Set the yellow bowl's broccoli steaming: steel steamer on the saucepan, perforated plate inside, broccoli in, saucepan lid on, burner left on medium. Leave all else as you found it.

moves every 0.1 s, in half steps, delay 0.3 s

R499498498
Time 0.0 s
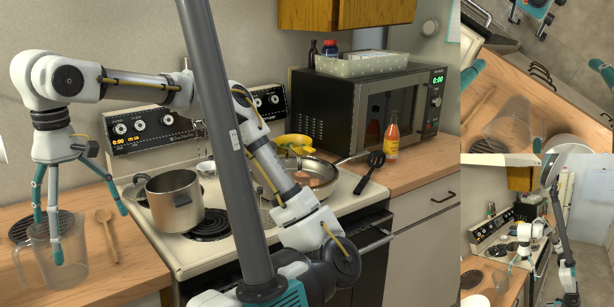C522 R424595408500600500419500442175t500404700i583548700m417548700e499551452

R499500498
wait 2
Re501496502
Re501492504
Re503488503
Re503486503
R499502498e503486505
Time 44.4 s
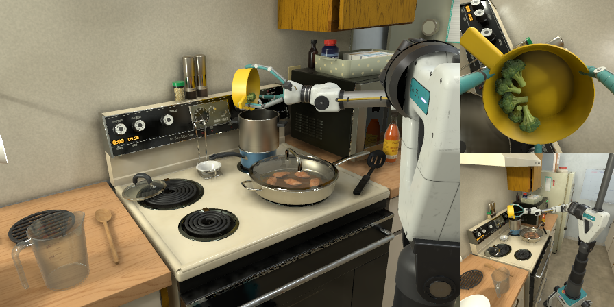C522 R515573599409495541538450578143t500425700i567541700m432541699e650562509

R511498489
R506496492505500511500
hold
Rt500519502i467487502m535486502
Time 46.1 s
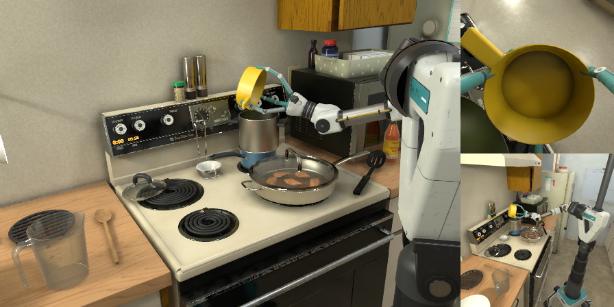C522 R519573597413471540549453574143t500425700i567542700m432542699e648564510

R474488505482500457500
R472488505482500457500
R472488503482500457500
R472486503482500455500e480490520
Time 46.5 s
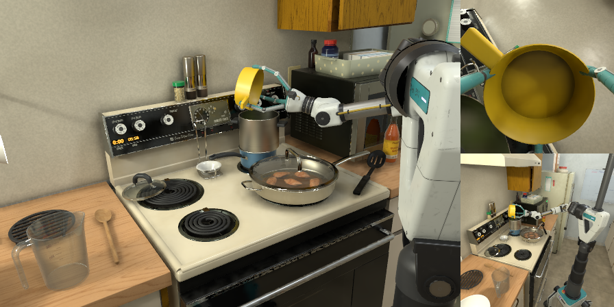C522 R517573598410482541544452576143t500426700i567542700m433542699e650561510

R472484505480500449500e470464537
R472482505477500444500e462426553
R470482506475500438500e448410563
R472478505475500436500e431410568
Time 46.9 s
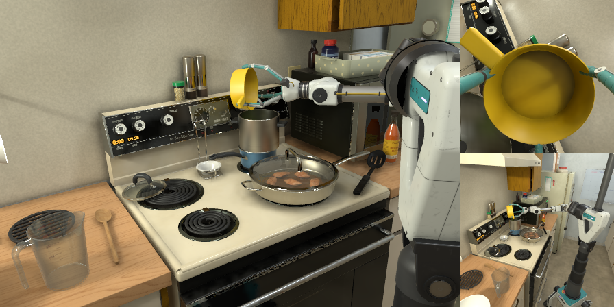C522 R513574600409508541532450581143t500426700i567542700m433542699e649563510

R474476503475500436500e415420568
R476474502475500438500e401430565
R480474501476500440500e388438563
R492470500482498449500
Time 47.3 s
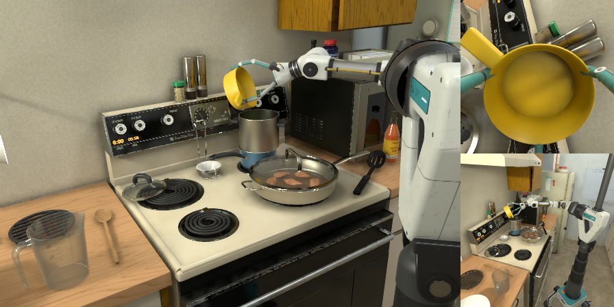C522 R509574602417542538516453587143t500426700i567542700m433542699e642551518

R509468502489494457500t499516502i466487502
R548470510497486457500
R584476521503478456500
R613490530504472451500
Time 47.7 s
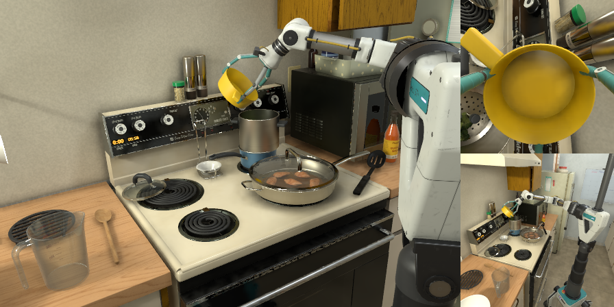C522 R506572603436570530501462592143t500426700i567542700m433542699e627540528

R628502537504468451500
R633516541501466450500
R633526548499464451500
R627540551497462449500
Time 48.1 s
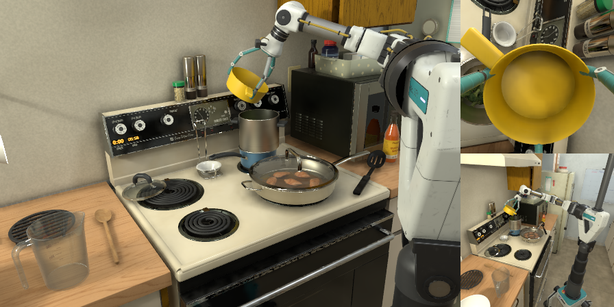C522 R517570606452584524483464592143t500426700i567542700m433542699e620537531

R618552554495460450500
R604574549494462452500
R587594541493466458500
R568614530493474467500
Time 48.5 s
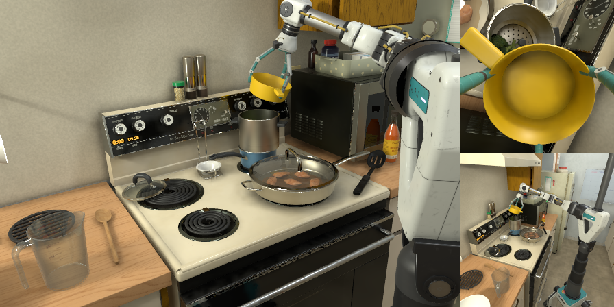C522 R539575613472594517456472585143t500426700i567542700m433542699e616534532

R550628518495480474500t499515502i465488502
R535638505495486483500
R522642498497490488500
R513640493498494492500
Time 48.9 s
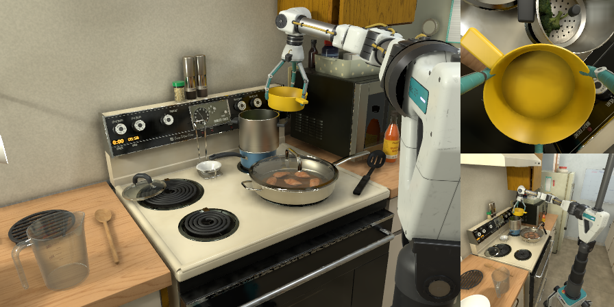C522 R555590620492599509435488575143t500426700i567542700m433542699e608532534

R507634488501496496500
R502618485
R502598485
R503574487500500500500
